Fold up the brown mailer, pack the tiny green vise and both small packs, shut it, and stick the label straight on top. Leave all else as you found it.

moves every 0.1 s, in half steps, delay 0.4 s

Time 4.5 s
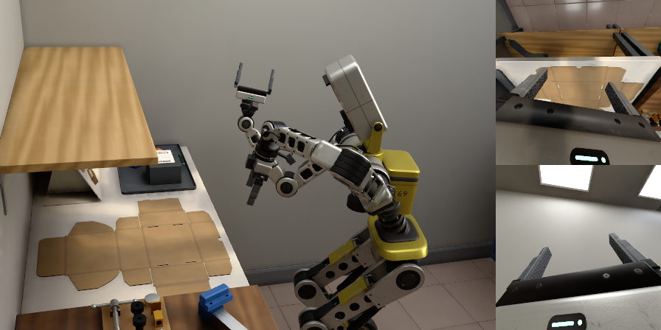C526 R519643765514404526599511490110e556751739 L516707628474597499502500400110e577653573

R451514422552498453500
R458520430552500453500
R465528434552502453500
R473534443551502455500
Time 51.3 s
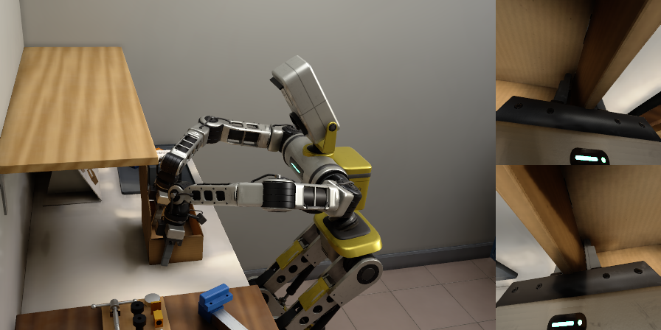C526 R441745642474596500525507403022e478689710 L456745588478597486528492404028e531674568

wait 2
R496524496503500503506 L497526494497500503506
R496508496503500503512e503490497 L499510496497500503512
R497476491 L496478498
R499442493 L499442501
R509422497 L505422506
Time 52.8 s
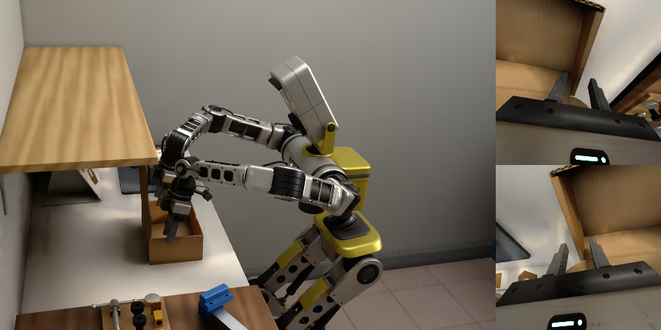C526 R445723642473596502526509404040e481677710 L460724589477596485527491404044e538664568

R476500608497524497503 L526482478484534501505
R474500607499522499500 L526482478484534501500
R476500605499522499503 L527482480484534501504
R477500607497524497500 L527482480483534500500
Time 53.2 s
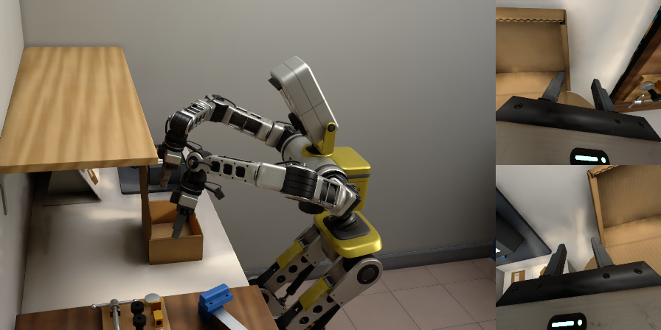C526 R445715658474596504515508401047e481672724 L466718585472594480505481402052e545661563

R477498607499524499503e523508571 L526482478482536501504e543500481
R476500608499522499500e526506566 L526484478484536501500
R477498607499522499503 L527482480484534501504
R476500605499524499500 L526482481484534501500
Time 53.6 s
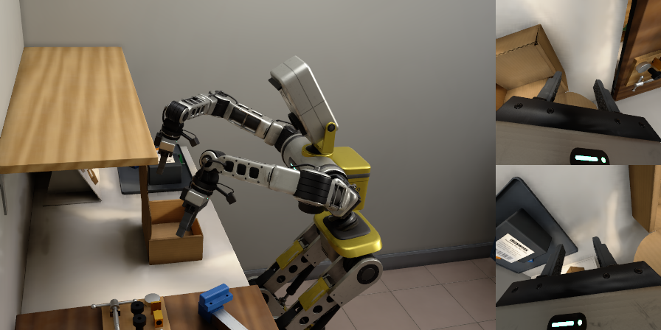C526 R441714682476597506497505400053e484675743 L471714581465591477481469407061e553661558

R476498605497524500503 L526482481483534502504
R477498607499522499500 L526482478484534501500
R476500608499522499503 L526480478484534501504
R474500607499524499500e522508532 L527482480484534501500
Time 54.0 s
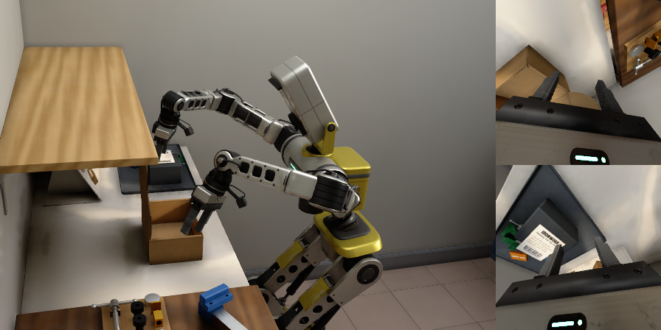C526 R436714705478597508480504402059e489677757 L477710576458587476458458420069e563662553

R476500605499524499503e523502528 L527482480482534501504
R476498605499522499500 L526482478482534501500
R476500605499522499503 L526482478484534501504
R477506604499522499500 L527482480484536501500
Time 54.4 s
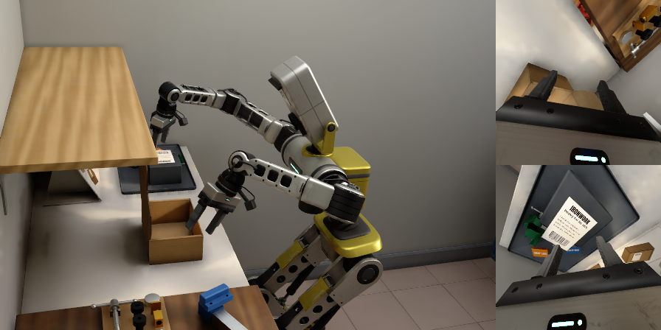C526 R432713725480598509466502406065e495681767 L482706572451584477442449436077e573667549

R479518603499522499500 L526482481484534501500
R480542593497520500500 L516490488490520501500
R484562579499518499503
R487556559500514500500
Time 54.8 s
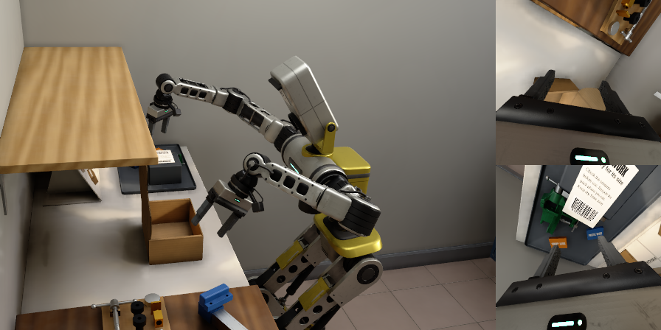C526 R427713751484598511448501414071e499682772 L488702567444580481428441463085e582673545

R492538538500508500500
R497516517 L500500500
R498506504
hold
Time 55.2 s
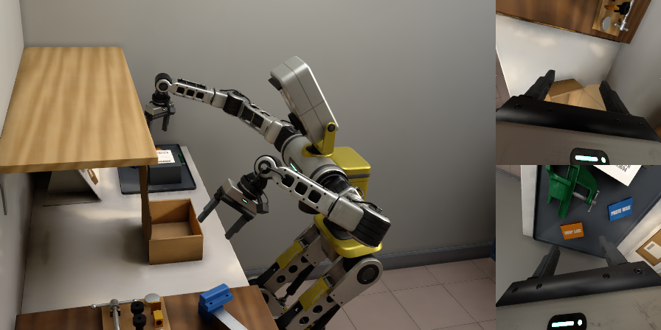C526 R423721772487599511436500423074e499686773 L492699564440578485424438480085e587678544

hold
hold
hold
L501500501
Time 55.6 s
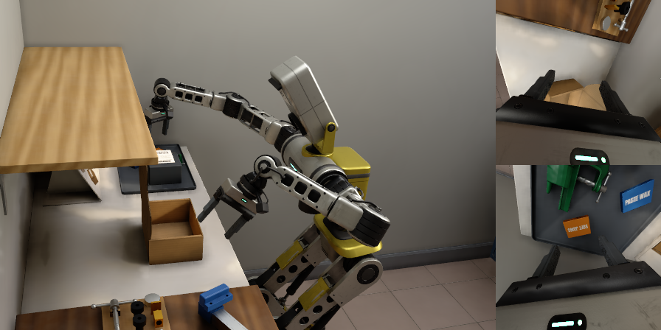C526 R422727777488599511433500425074e499687774 L492699564440579484424438479085e587678544

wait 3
R500528497
R500558497e510512510
R501572499 L500500500
R501566499
R501552499
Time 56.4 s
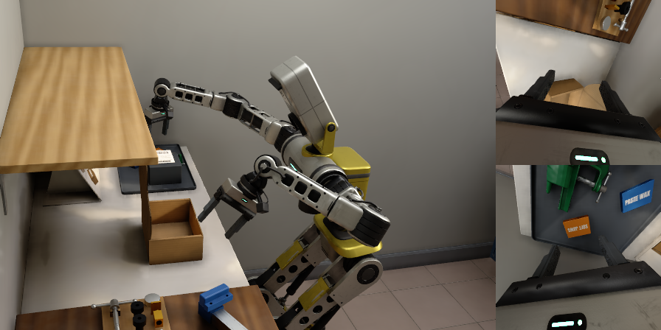C526 R422727777487599511433500425074e499688774 L492699564440579484424438479085e587678544

R500534500
R500516500
hold
hold
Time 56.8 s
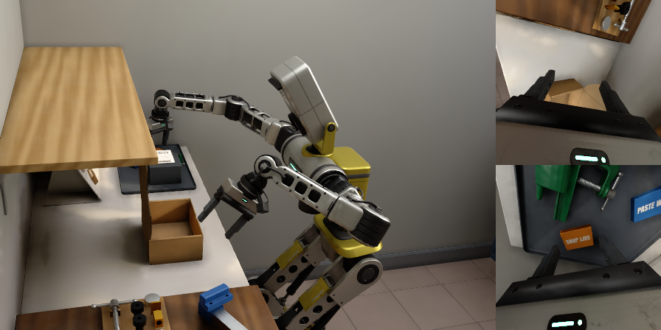C526 R422738776487599512433500425074e501691776 L492699564440579484424438479085e587678544

R500500500500500500497
hold
hold
hold
hold
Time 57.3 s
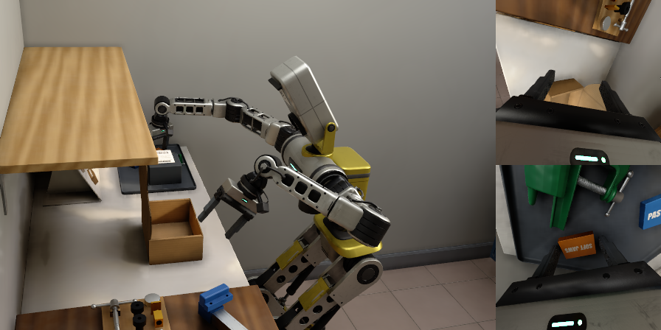C526 R422744776487599511433500425074e501693776 L492699564440579484424438479085e587678544

R500500500500500500497
hold
R500500500500500500497
hold
R500500500500500500497
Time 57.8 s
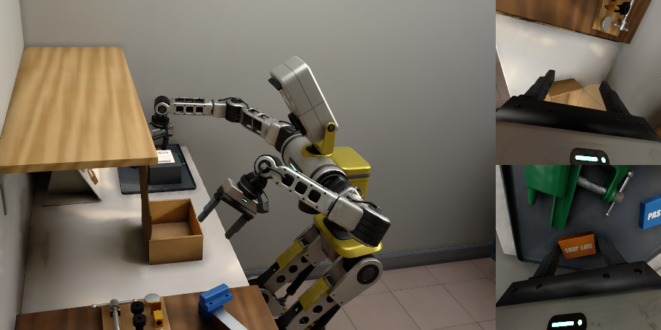C526 R422744776487599511433500425071e501693776 L492699564440579484424438479085e587678544

hold
R500500500500500500497
hold
R500500500500500500497
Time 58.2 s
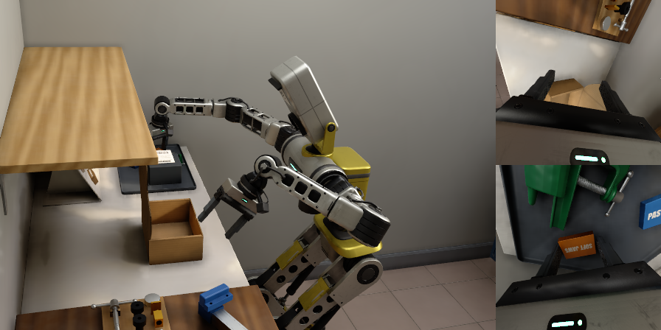C526 R422744776487599511433500425062e501693776 L492699564440579484424438479085e587678544

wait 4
R500454500
R500408500
R500388497
R503396492500502500500
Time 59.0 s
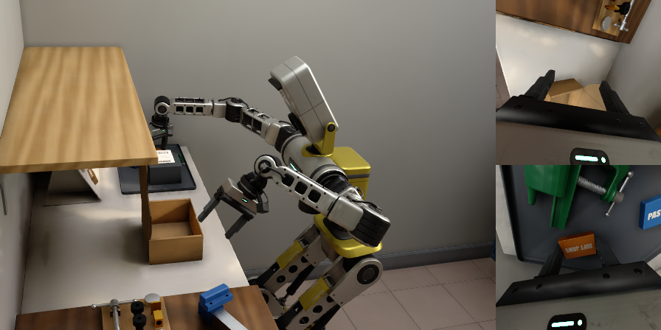C526 R422744776487599511433500425059e501693776 L492699564440579484424438479085e587678544

R510422461499506499500
R520452426497512497500e496476490
R525480405497516497500e500482494
R528494396496516498500
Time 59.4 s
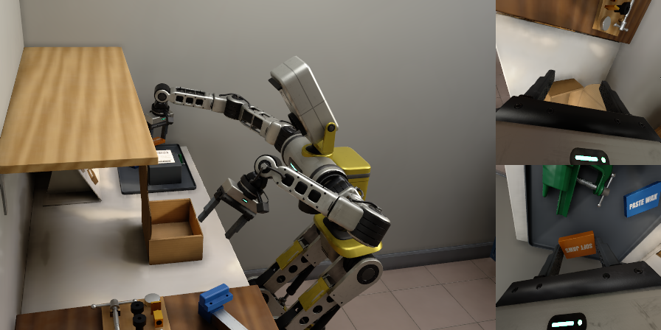C526 R422729776487599511433500425059e500688775 L492699564440579484424438479085e587678544

R528500393494516497500
R528502393494518497500
R528502393496518496500
R530500392494516497500
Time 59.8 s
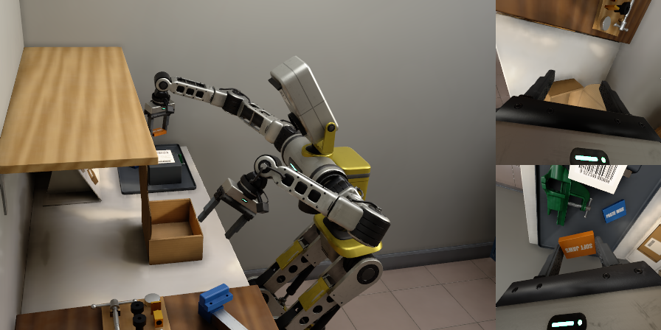C526 R425717765489599511429500430059e499683772 L492699564440579484424438479085e587678544

R530500392494516497500e477488467
R528500393494518497500e478484463
R528500393494518497500e476486457
R530500395494518497500e474488453
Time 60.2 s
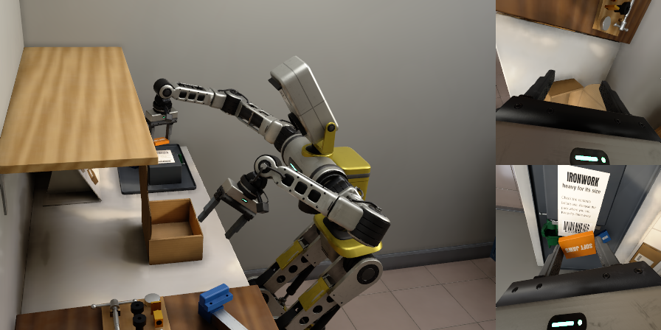C526 R431717739492599509420499441059e496682769 L492699564440579484424438479085e587678544

R530500395494516497500e473486445
R528500393494516497500
R528500393494518497500
R528500393494518497500
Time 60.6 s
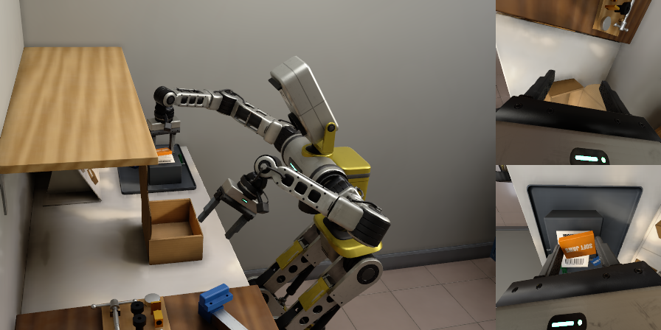C526 R437717716495600506413499451059e491680761 L492699564440579484424438479085e587678544

R530500395494516497500
R528500393496514498500e485488426
R528502393497512497500e489486422
R528502396
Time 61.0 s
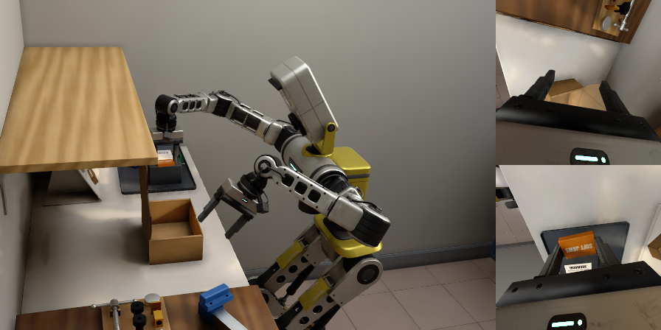C526 R443717693498600503407499463059e485677749 L492699564440579484424438479085e587678544

R528504396497502500500
R530506395
R528508396
R527516400500500500500
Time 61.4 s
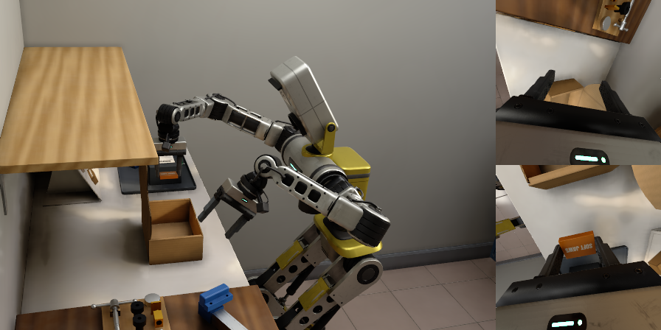C526 R449717669500600501404500473059e481675732 L492699564440579484424438479085e587678544

R519546427e507516435
R511580456e499530467
R503600483
R502604496
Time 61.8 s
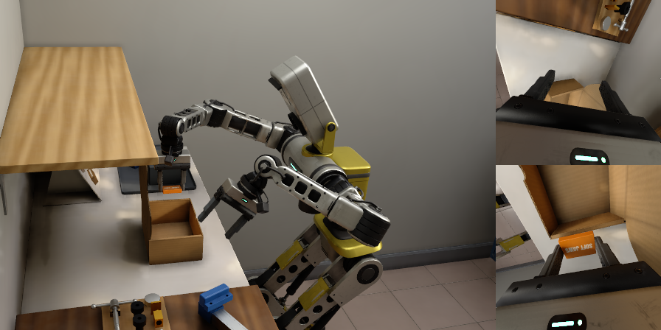C526 R454718650500600500403500474059e481675713 L492699564440579484424438479085e587678544

R499578501
R500544500
R500518500
hold
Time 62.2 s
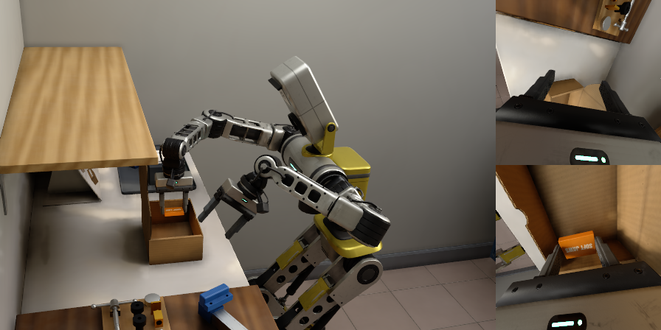C526 R458733635500600500403500474059e481682704 L492699564440579484424438479085e587678544

hold
hold
R500504503500500500509
hold
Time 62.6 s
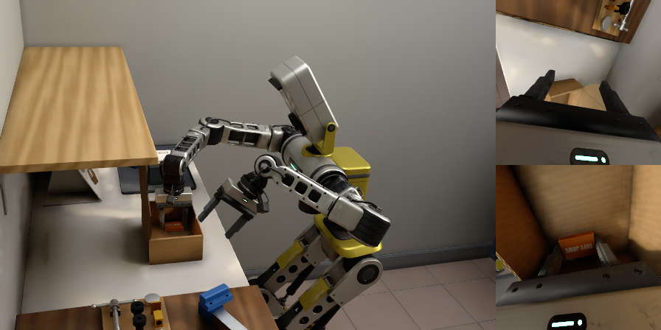C526 R458744635500600500403500475059e479687704 L492699564440578484424438479085e587678544

L500500500
hold
R500498500
R500488500
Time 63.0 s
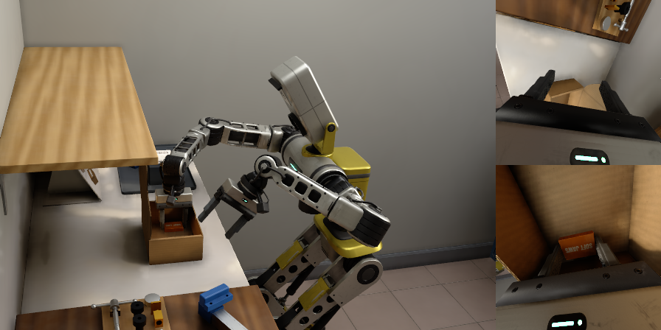C526 R458745635500600500403500475059e479687704 L492699564440579484424438479085e587678544

R500472500
R500444500
R500418500e510456496
R500404500e514448492
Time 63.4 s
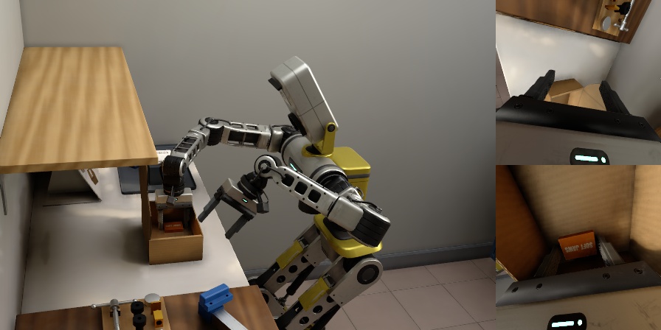C526 R458745636500600500403500475068e479688705 L492699564440579484424438479085e587678544

R500406503
R499422525503494500500
R497438552503490500500
R478466576503486503500
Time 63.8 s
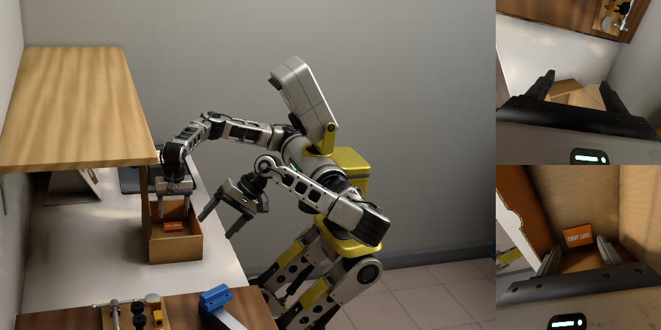C526 R457731636500600500403500475068e480682704 L492699564440579484424438479085e587678544

R459488591503482503500
R451498596504480502500e492500573
R451498596504480502500e498500574
R451498596504480504500e499502569
